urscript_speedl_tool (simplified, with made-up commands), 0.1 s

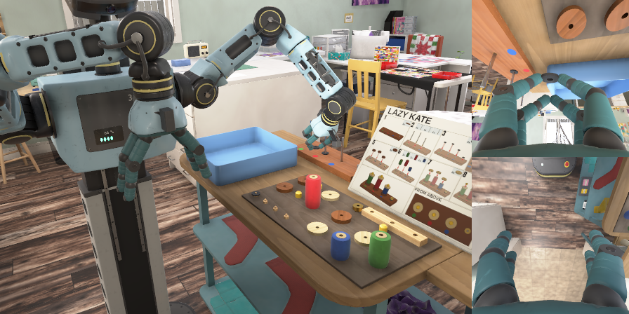R -128 254 557, 0 100 0, 85 0 53, 112, tips 19 -66 131, 19 66 131, -19 66 131, -19 -66 131. L 246 445 1211, -21 77 60, -95 -1 -32, 21, tips 18 18 130, 19 -19 131, -19 -7 127, -19 7 127. Base. Camera 1408, -2 37 93, 100 5 0

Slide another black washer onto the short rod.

right: speedl(in_tool([0.000, 0.000, 0.000, 0.00, 0.00, 0.00]), a=5)
right: rq_move(0)
right: set_thumb([0.000, 0.000, 0.000])
right: set_index([0.000, 0.000, 0.000])
right: set_middle([0.000, 0.000, 0.000])
right: set_ring([0.000, 0.000, 0.000])
left: speedl(in_tool([-0.102, -0.210, 0.053, 0.39, -0.02, 0.46]), a=5)
left: rq_move(242)
left: set_thumb([0.000, 0.000, 0.000])
left: set_index([0.000, 0.000, 0.000])
left: set_middle([0.000, 0.000, 0.000])
left: set_ring([0.000, 0.000, 0.000])
set_base([0.000, 0.000, 0.00])
